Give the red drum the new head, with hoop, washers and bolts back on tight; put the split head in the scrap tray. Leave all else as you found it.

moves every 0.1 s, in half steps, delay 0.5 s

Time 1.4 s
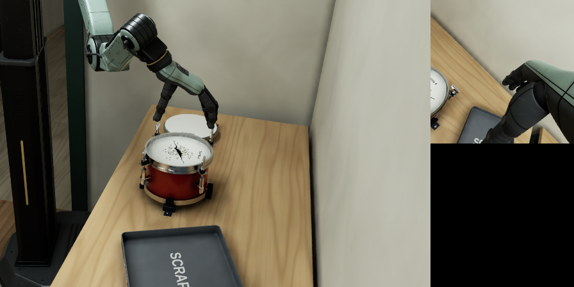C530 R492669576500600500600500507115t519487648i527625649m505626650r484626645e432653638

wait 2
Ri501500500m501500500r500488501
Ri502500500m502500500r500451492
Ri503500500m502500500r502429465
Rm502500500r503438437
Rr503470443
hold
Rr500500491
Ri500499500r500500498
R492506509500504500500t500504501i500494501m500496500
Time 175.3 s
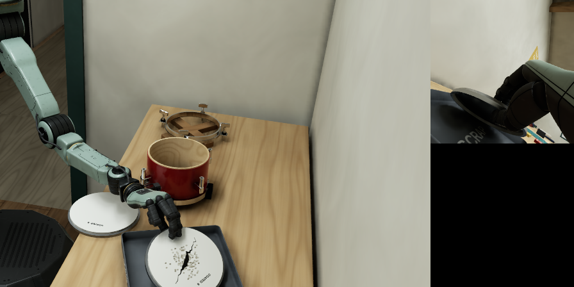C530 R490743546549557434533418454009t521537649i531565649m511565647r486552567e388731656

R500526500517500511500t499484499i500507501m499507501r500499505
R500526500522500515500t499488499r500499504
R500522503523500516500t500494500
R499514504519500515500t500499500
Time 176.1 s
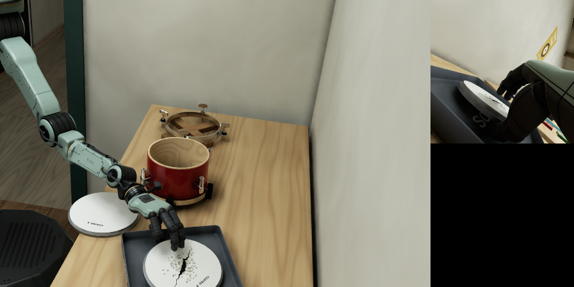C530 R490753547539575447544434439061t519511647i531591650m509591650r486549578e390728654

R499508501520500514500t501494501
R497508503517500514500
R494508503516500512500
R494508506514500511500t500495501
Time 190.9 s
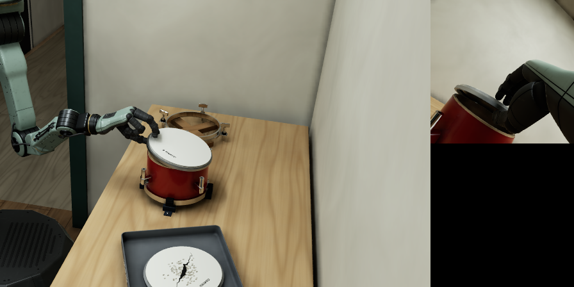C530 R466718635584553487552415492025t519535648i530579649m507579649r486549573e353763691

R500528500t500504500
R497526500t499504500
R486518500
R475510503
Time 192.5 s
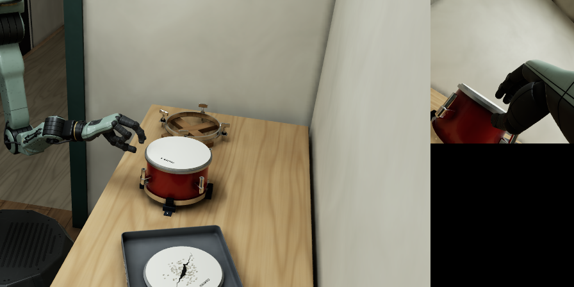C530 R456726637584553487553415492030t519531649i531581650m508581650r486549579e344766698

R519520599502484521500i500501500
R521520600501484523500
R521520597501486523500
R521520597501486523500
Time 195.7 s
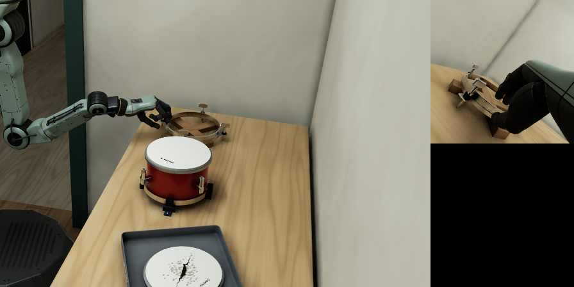C530 R471751723563575519572434522026t519533649i531579650m508579650r486549580e339767710

hold
Rt500502500i500498500m500498500
Rt500505500i500495500m500495500
Ri500495500
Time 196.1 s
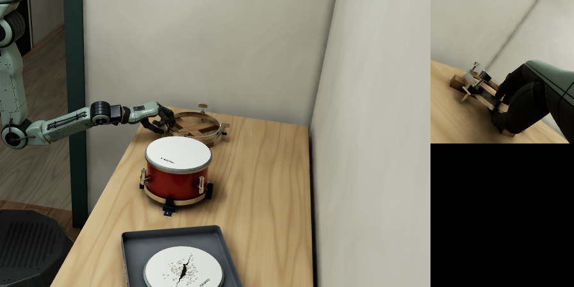C530 R475756724565573520570432521026t519533649i531579650m508579650r486549580e338767711

Rt500504500i500495500m500495500
Rt500504500i500495500m500495500
Rt500504500i500495500m500495500
Rt500500499i500499500m500499500
Rt501512496i499494497m499495497r500500498
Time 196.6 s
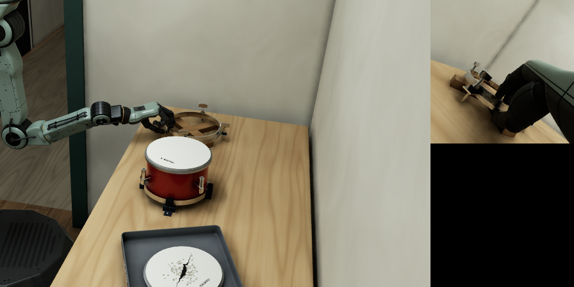C530 R475756724565573520570432521021t519536649i531576650m508576650r486549580e339767711

Rt503524491i498488495m499490494r500500496
Rt504532487i497483493m499485492
Rt503530488r500500496
Rm499485493r500500497
R500498500500500497500t503527489r500500497
Rr500501497
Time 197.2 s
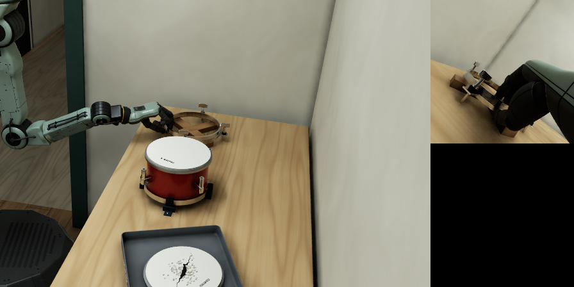C530 R475756724565573520570432521013t520540648i531572650m508572650r486549580e339767711

hold
Rr500501497
hold
Rr500501497
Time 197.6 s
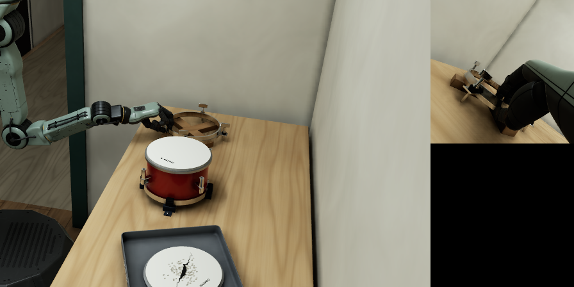C530 R475756724564574520571433521008t520544647i531571649m509571649r486549575e339767711

R500496500
hold
Rr500501498
hold
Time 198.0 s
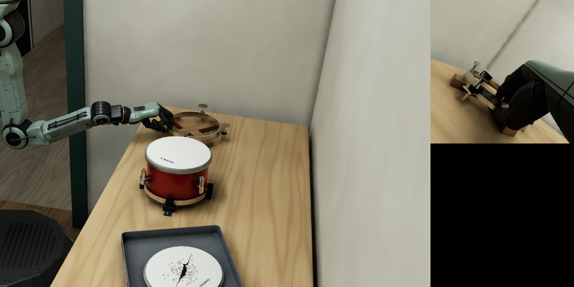C530 R475756724565574519571432521008t520544647i531571649m509571649r486550571e339767711

hold
hold
R499498501503500491500
R497496500504500487500
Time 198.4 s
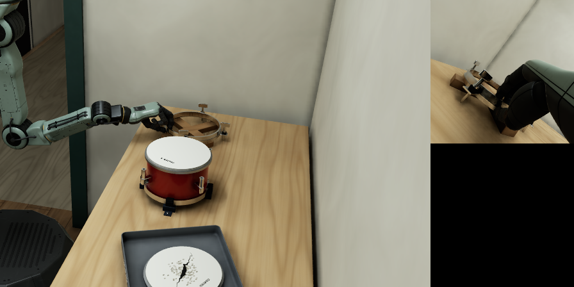C530 R475756724565574519571433521008t520543647i531571649m509571649r486551568e339767710

R496494499504500487500
R497492500503500489500
R499486501m498483491
R499480501
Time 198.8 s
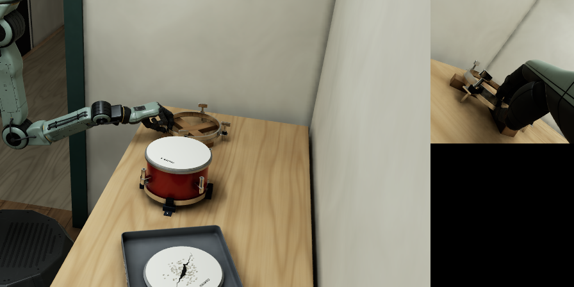C530 R475756724565573520570432521008t520543647i531571649m509571650r486552567e339767710

R497472500
R497468500
R497470500503500494500
R500476500
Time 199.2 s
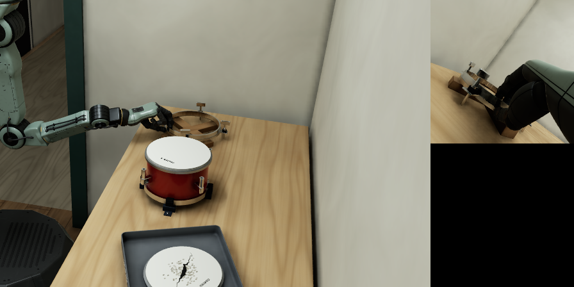C530 R475755724569569521566428520009t519543647i531571650m509572650r486552567e336767711

R500486500
hold
R497496500503500494500
hold
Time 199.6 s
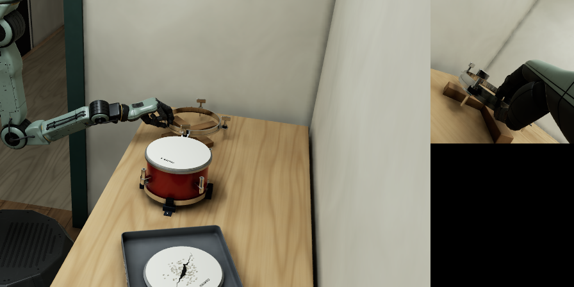C530 R475750724570569521566427520009t519544647i531571650m508572651r486552567e338767711

hold
hold
Rt505526490m499482490
hold
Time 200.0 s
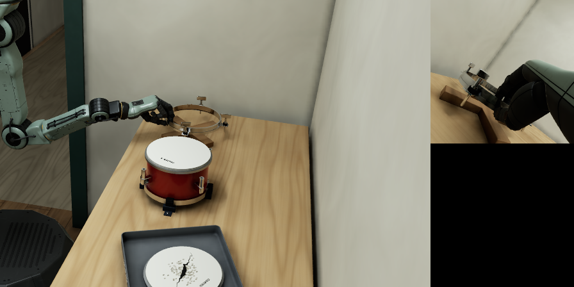C530 R475748724570568521565427519009t519544647i531571650m508572651r486552567e339767710

hold
hold
hold
hold
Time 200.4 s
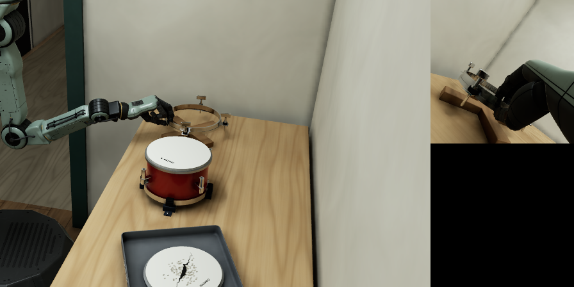C530 R475748724571568521565426519009t519544647i531571650m508572651r486552567e338767711

R500488500
R499480499
R497470497m498481489
R497464494
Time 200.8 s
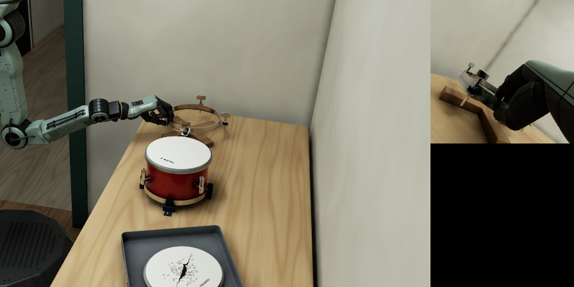C530 R475748724571568521565426519009t519543647i531571650m509572651r486552567e338767711

R497456486501504496500
R497450477501506496500
R494440466501508496500
R492432456501510496500
R492430451501512496500
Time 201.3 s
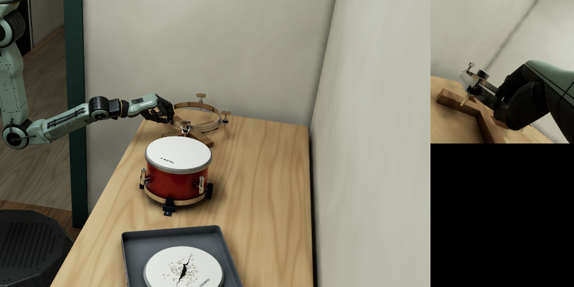C530 R475745724571568521565426519009t519543647i531571650m508572651r486552567e340767710

R492430448501514496500
R490432446500514497500
R492436442500514497500
R491444437501516496500
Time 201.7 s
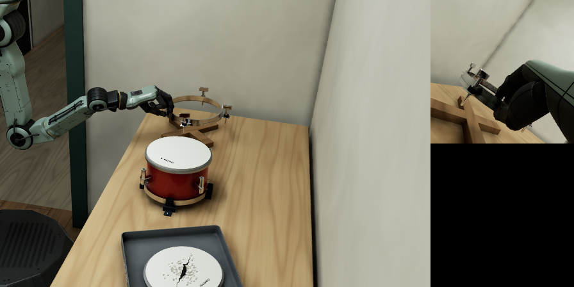C530 R474735719571568518566426516009t519543647i531571650m507572650r486552567e344766709

R490454432500518494500
R488466425498518496500
R488476422500520497500
R488484420501520496500
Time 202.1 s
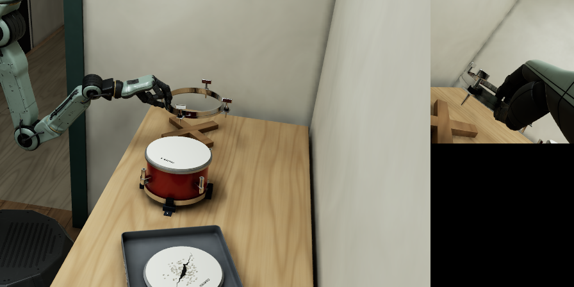C530 R473720707573568512567426510009t519543647i531571650m507571650r486552567e353765707

R490492418500520497500
R490496418498520496500
R488496420498522496500
R488496420500522497500
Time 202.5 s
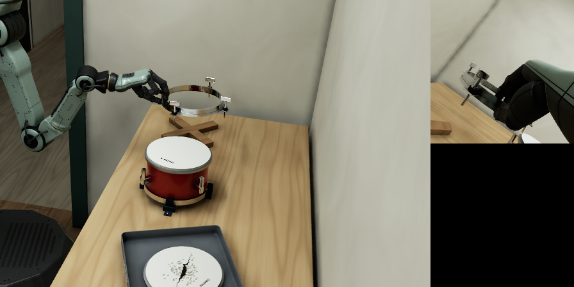C530 R471711692574568502568426502009t519543647i531571650m507571650r486552567e360763702

R488496420498520496500
R488500420498520496500
R490504424498520496500
R491508437498518496500t505525490m499481488
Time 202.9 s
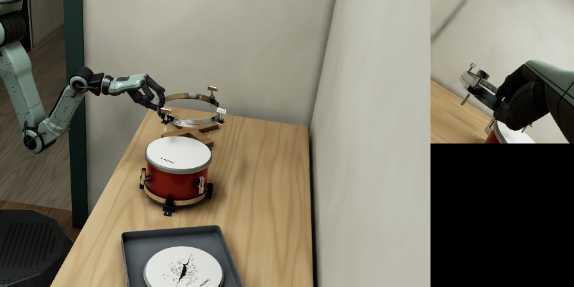C530 R469709673573568492567427491009t519543647i531571650m507571650r486552567e361762698

R493512449498514496500
R495520468498510496500
R495524479
R497526492
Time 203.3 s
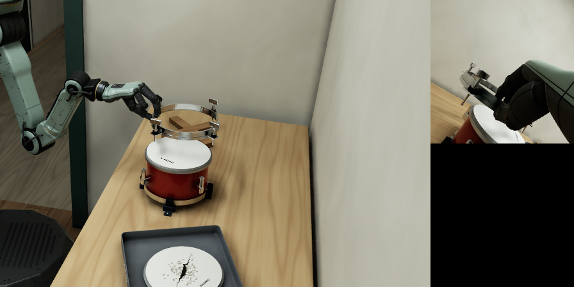C530 R466709655571568481566427481009t519543647i531571650m507571650r486552567e361762694

R497524500498502496500
R499518501497502497500
R499512501
R499506501496500496500t502526490i497483493m501484490
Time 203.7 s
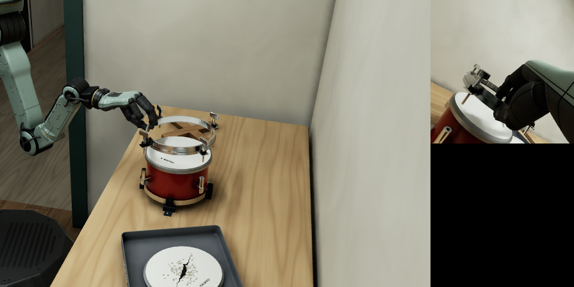C530 R465713642568568474563427474008t519543647i530571650m505570649r486552567e360762693

R499502501
hold
hold
hold
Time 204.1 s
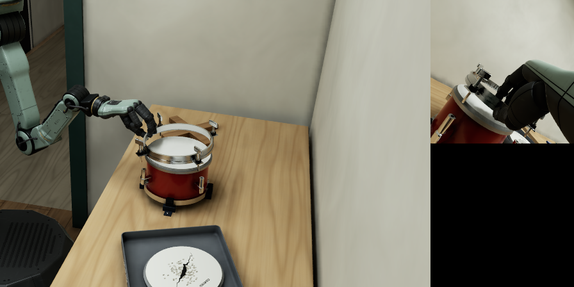C530 R465719641568568473563427473008t520543647i530571650m505569649r486552567e356763695

hold
hold
R499496501497500497500
Rt501526490
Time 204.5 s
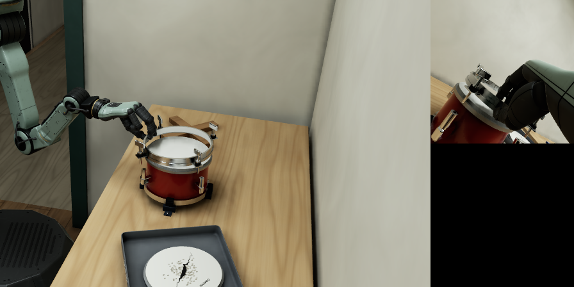C530 R465720641568568472563427474008t520543647i529571650m505569648r486552567e355764696

hold
R497496500498498496500
R497496500499496499500
R499498501499496499500
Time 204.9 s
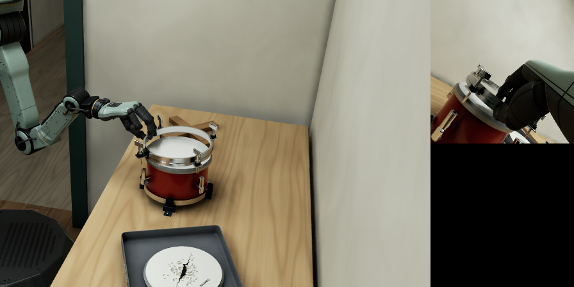C530 R465720641568568472563427474008t520543647i529571650m505569648r486552567e355764696

R499500501499494499500
R499502501500492500500
R500500500500492500500
R499500499500492500500t501525490i499482493
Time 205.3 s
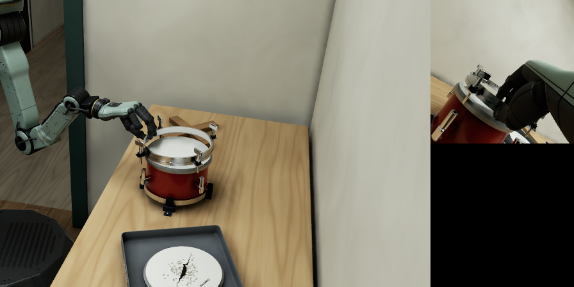C530 R465720641568568472563427474008t519543647i529571650m505569649r486552567e355764696

R497502500500492500500
R499502501500494500500
R499500501499494499500
hold
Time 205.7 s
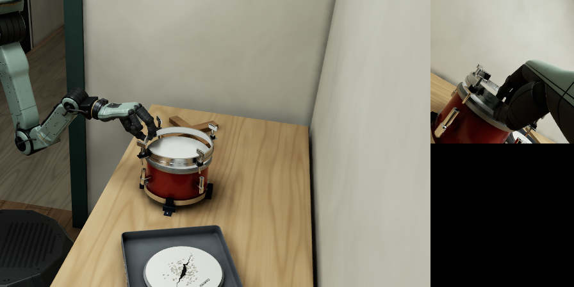C530 R465721641567570476566428477008t519543647i529571650m505569649r486552567e355763695

R499496501500498497500i497486494
R499496501
hold
hold
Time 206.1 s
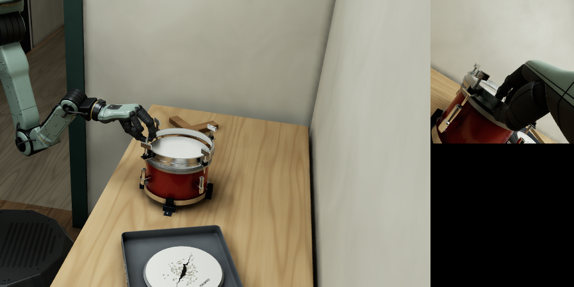C530 R465722641567572480569431479008t518542647i531570649m505570649r486552567e356763693

hold
hold
hold
R499494501
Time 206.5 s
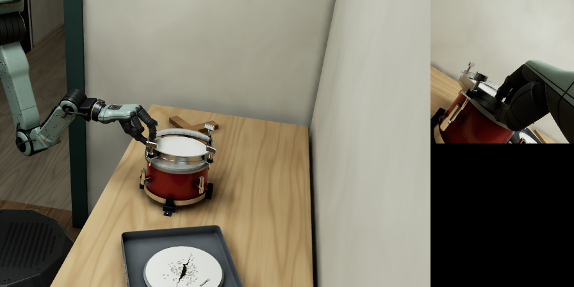C530 R465723641566573482570431481008t516542647i530569649m505571649r486552567e357762692

R499490501498502496500
hold
R500492500500504494500
R500494500501506496500t505526491i498485494m501482490
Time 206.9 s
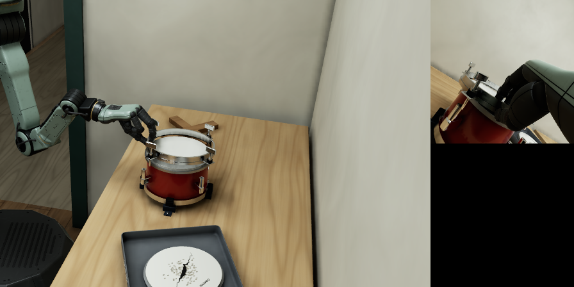C530 R465723641566573482570431481008t516542647i530569649m505571649r486552567e357762692

R499494501501506496500
R499496501500506494500
R499498501500506494500
R499498501500504494500
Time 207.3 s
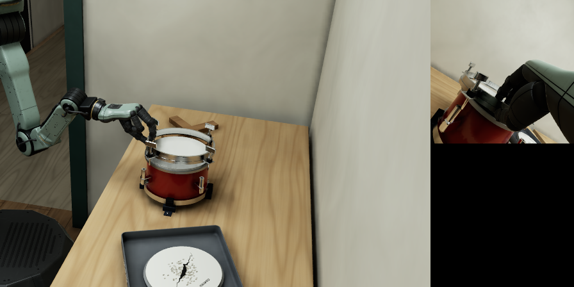C530 R465722641566573481570431480008t516542647i530569649m505570649r486552567e357762692

R499498501501504496500
R499498501501504496500
R499498501
hold
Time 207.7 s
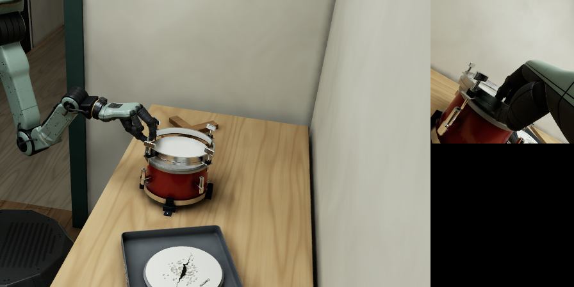C530 R465722641566572479568431476008t517542647i530569649m506571649r486552567e357762693

hold
hold
hold
Rt506526490
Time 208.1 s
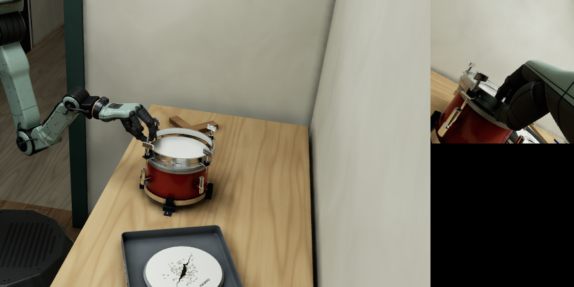C530 R465722641566572478567431473008t517542647i530569649m506571649r486552567e357763694

hold
hold
hold
hold
hold
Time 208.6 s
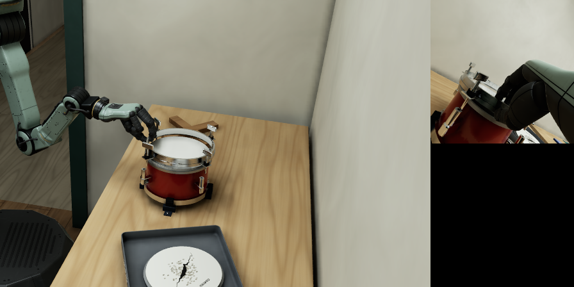C530 R465722641566572478567431473008t517542647i530569649m506571649r486552567e357763694

hold
hold
hold
hold
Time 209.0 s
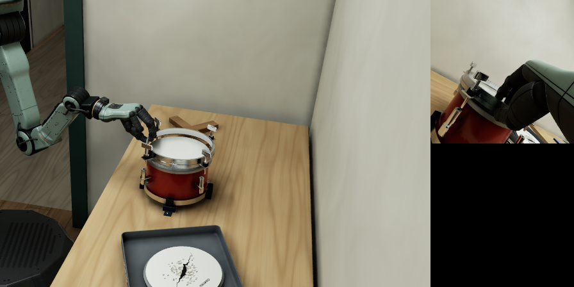C530 R465722641566572478567431473008t517542647i530569649m506570649r486552567e357763694

R499496501498502496500
hold
R497498503500504494500
hold
R499498501500504494500
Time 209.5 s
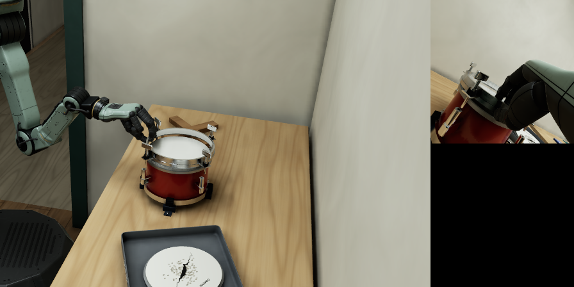C530 R465722641566572478567431473008t517542647i530569649m506570649r486552567e357763694

R499496501501506496500i497483493
hold
R497496503498502496500
R499496501498502496500
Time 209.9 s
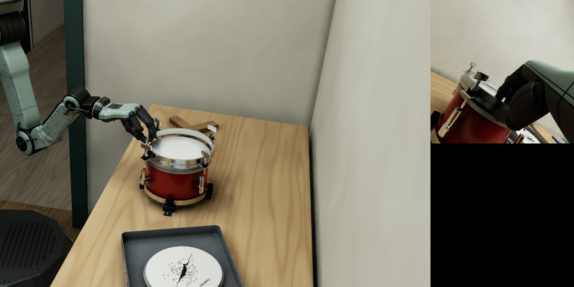C530 R465723642565572477566431471008t517542647i530569649m506570649r486552567e356763695

hold
hold
hold
hold
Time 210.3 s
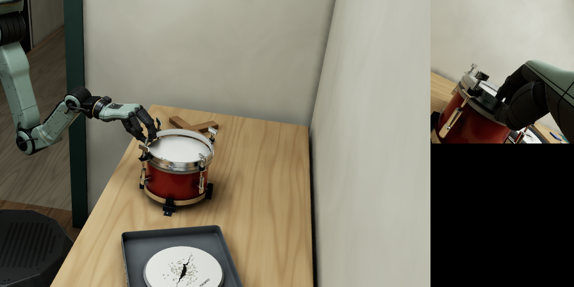C530 R465723642565572476565431468008t518542647i529570650m506570649r486552567e356763695

hold
hold
hold
hold
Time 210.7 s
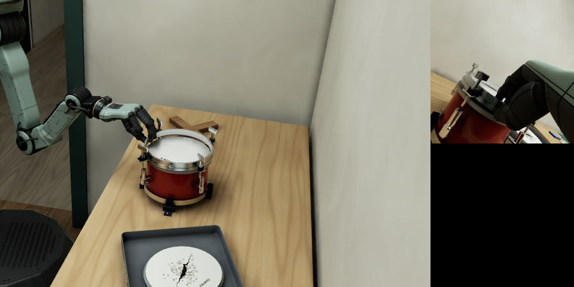C530 R465723642565572476564431467008t518542647i529570650m506570649r486552567e356763696

hold
R497498500498498496500
R497498500497494494500
R499498499497494494500
R499498499498494496500
hold
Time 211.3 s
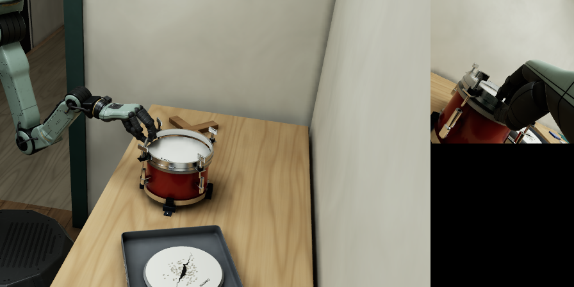C530 R465723642565572476564431467008t518542647i529570650m506570649r486552567e356763696

hold
hold
hold
hold
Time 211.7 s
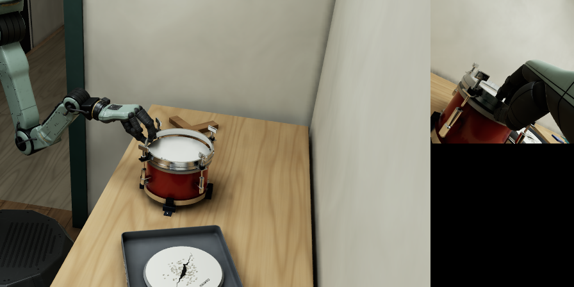C530 R465723641566571478565430470008t518542647i529570650m506570649r486552567e355763695

hold
hold
hold
hold
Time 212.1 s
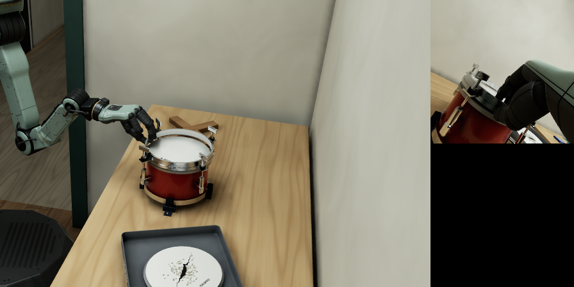C530 R465723641566572478565430471008t518542647i529570650m506570649r486552567e355763695

hold
Rt503526490
R499498501498498496500
hold
R497498500500498497500
R497498500
R499498501498498496500
R499496501
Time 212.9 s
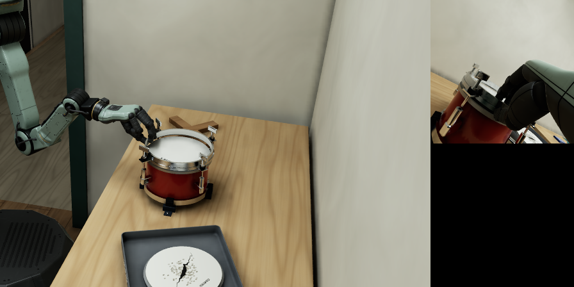C530 R465723641566572478565430470008t518542647i529570650m506570649r486552567e355763695

hold
hold
hold
hold
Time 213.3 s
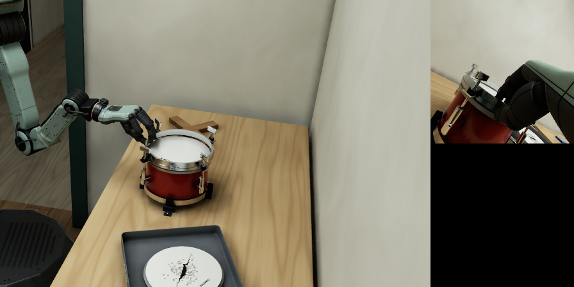C530 R465724641567572480566431471008t517542647i529570650m506570649r486552567e355763695

hold
hold
hold
hold
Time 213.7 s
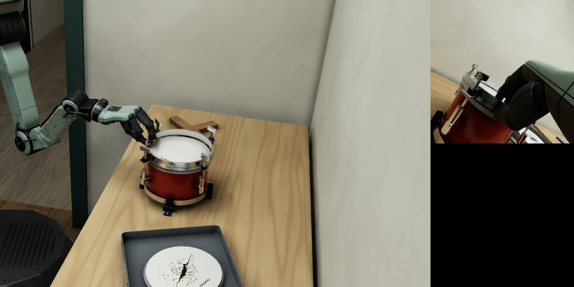C530 R465724641567572480566431472008t517542647i529570650m506570649r486552567e355763695

hold
hold
hold
hold
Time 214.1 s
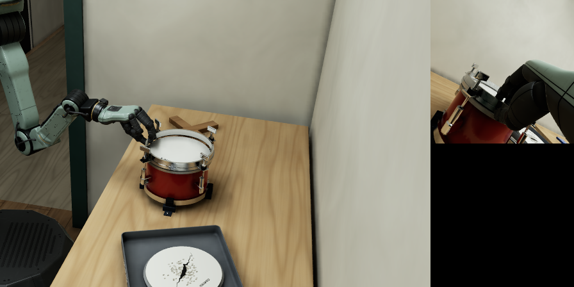C530 R465724641567572480566431472008t517542647i529570650m506570649r486552567e355763695

hold
hold
R499498501498502496500
hold
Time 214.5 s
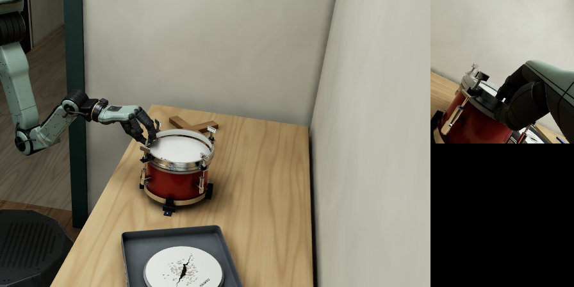C530 R465724641567572480566431472008t517542647i529570650m506570649r486552567e355763695

R500498503
R500498500
R500500500
R497500500
R499500501t504525491i498482492
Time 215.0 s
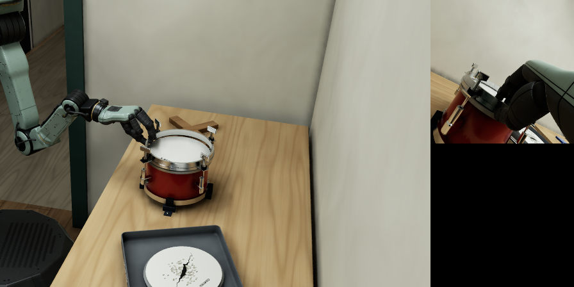C530 R465724641567572480566430471008t517542647i529570650m506570649r486552567e355763695

R499500501
R499500501
hold
hold
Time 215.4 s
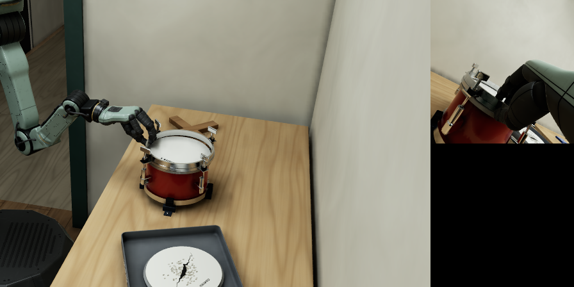C530 R465725641567572480566430471008t517542647i529570650m506570649r486552567e355763695

R499496501
R499494501
R497492500
R497490500
